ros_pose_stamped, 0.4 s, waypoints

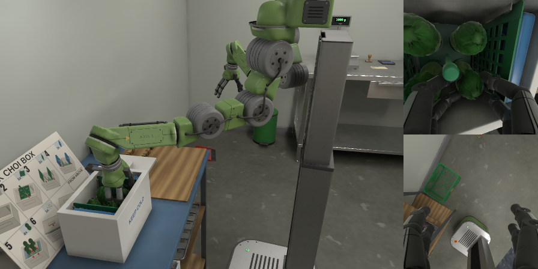R 361 -485 187, 10 -11 -99, -77 -64 -1, 126, tips 18 -74 147, 18 74 147, -18 74 147, -18 -74 147. L 488 470 130, 5 -31 -95, 12 -94 31, 28, tips 18 22 146, 18 -23 146, -18 -23 146, -18 22 146. Base. Camera -26 1198 759, 28 -86 -44, -95 -31 -1
right_pose: {position: {x: 0.3608, y: -0.4845, z: 0.1875}, orientation: {x: 0.902, y: -0.425, z: 0.071, w: 0.027}}
right_gripper: {position: 0.1261}
right_thumb: {thumb_x: 0.0184, thumb_y: -0.0739, thumb_z: 0.1467}
right_index: {index_x: 0.0184, index_y: 0.0737, index_z: 0.1467}
right_middle: {middle_x: -0.0184, middle_y: 0.0737, middle_z: 0.1467}
right_ring: {ring_x: -0.0184, ring_y: -0.0737, ring_z: 0.1467}
left_pose: {position: {x: 0.4876, y: 0.4697, z: 0.1303}, orientation: {x: 0.985, y: 0.065, z: 0.017, w: 0.158}}
left_gripper: {position: 0.0284}
left_thumb: {thumb_x: 0.0181, thumb_y: 0.0218, thumb_z: 0.1458}
left_index: {index_x: 0.0184, index_y: -0.0226, index_z: 0.1462}
left_middle: {middle_x: -0.0184, middle_y: -0.0226, middle_z: 0.1459}
left_ring: {ring_x: -0.0184, ring_y: 0.0219, ring_z: 0.1461}
base: {forward: 0.0000, left: 0.0000, turn_left: 0.000}

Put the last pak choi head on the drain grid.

right_pose: {position: {x: 0.3611, y: -0.4849, z: 0.1871}, orientation: {x: 0.902, y: -0.425, z: 0.070, w: 0.026}}
right_index: {index_x: 0.0184, index_y: 0.0736, index_z: 0.1467}
left_pose: {position: {x: 0.4883, y: 0.4686, z: 0.1278}, orientation: {x: 0.985, y: 0.066, z: 0.018, w: 0.157}}
left_gripper: {position: 0.0138}
left_thumb: {thumb_x: 0.0181, thumb_y: 0.0208, thumb_z: 0.1458}
left_index: {index_x: 0.0184, index_y: -0.0215, index_z: 0.1461}
left_middle: {middle_x: -0.0184, middle_y: -0.0215, middle_z: 0.1457}
left_ring: {ring_x: -0.0184, ring_y: 0.0207, ring_z: 0.1461}
base: {forward: 0.0002, left: 0.0001, turn_left: 0.000}
